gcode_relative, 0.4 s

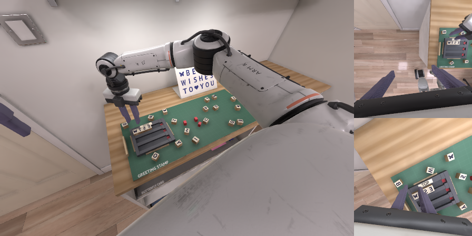R 556 -90 73, 0 0 -100, -69 -72 0, 36. L 440 199 297, 0 0 -100, 0 -100 0, 128. Base. Camera 135 -46 492, 55 -39 -74, -58 -82 0

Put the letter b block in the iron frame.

T1 G91 G1 X29.5 Y31.5 Z-4.8 A-0.1 B0.2 C32.7 S36.2
